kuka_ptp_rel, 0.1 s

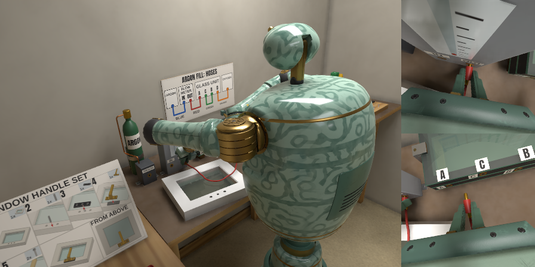R joints 95 24 -114 102 -149 76 -109, 525 -89 103, 49 0 -87, 0 -100 0, 14. L joints 89 21 -115 85 -145 64 -113, 579 110 54, 50 0 -87, 1 -100 0, 14. Torso joints 401. Base. Camera -449 679 749, 76 -50 -43, -58 -81 -9

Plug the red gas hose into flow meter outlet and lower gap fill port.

R: PTP_REL {A1 -0.10, A2 -0.05, A3 0.04, A4 -0.32, A5 0.17, A6 -0.18, A7 -0.18}
R: GRIP(0.1)
L: PTP_REL {A1 -0.25, A2 -0.51, A3 0.25, A4 -1.64, A5 0.94, A6 -0.62, A7 -1.02}
L: GRIP(0.4)
